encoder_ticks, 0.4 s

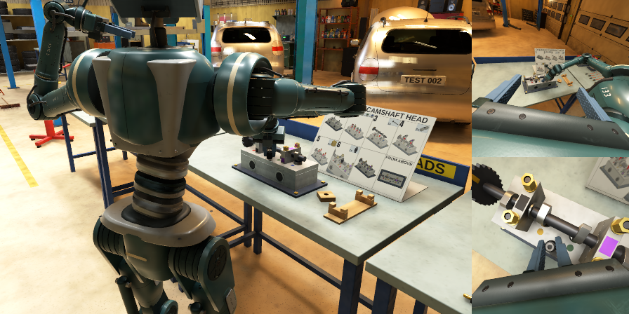R joints 81 36 -101 105 -128 63 67, 514 -99 107, 45 12 -88, 24 -97 -1, 20. L joints 17 67 61 132 -47 87 7, 239 270 531, 55 -77 -31, -81 -58 0, 110. Torso joints 485. Base. Camera -661 -530 554, 84 41 -35, 43 -90 -1
2970,2452,898,3242,597,2764,2809,20,2238,2810,2741,3550,1509,3043,2132,110,485,0,0,2048

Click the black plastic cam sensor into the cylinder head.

2971,2452,899,3242,598,2764,2809,35,2238,2809,2741,3550,1509,3043,2132,110,485,0,0,2048
